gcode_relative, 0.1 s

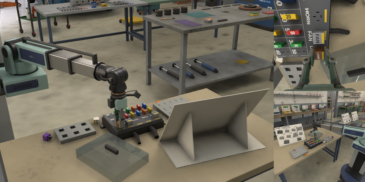R 323 -683 75, 0 0 -100, -2 -100 0, 27. Base. Camera -210 -1816 812, 44 79 -42, 87 -49 -2

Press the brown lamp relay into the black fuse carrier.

G91 G1 X0.0 Y0.0 Z0.0 A0.0 B0.0 C0.0 S0.0
